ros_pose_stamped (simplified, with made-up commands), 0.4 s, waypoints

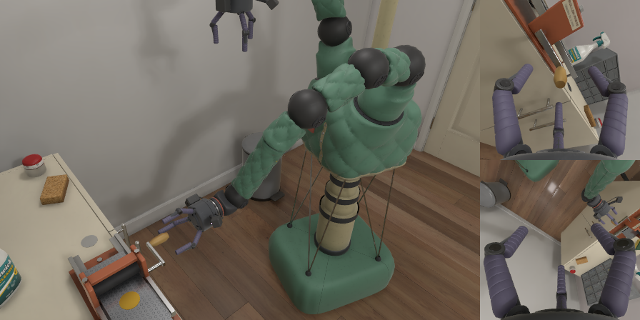R 493 42 443, 0 0 -100, 0 100 0, 102. L 783 268 34, 95 33 -1, 1 0 100, 93. Camera 830 969 782, -28 -75 -59, -94 35 -1
right_pose: {position: {x: 0.4933, y: 0.0417, z: 0.4432}, orientation: {x: 0.000, y: -1.000, z: 0.001, w: 0.001}}
right_gripper: {position: 0.1019}
left_pose: {position: {x: 0.7833, y: 0.2681, z: 0.0340}, orientation: {x: 0.413, y: 0.576, z: 0.576, w: 0.407}}
left_gripper: {position: 0.0928}

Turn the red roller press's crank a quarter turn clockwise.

right_pose: {position: {x: 0.4935, y: 0.0415, z: 0.4432}, orientation: {x: 0.000, y: -1.000, z: 0.000, w: 0.001}}
right_gripper: {position: 0.1020}
left_pose: {position: {x: 0.7313, y: 0.2496, z: 0.0341}, orientation: {x: 0.412, y: 0.573, z: 0.578, w: 0.409}}
left_gripper: {position: 0.1019}
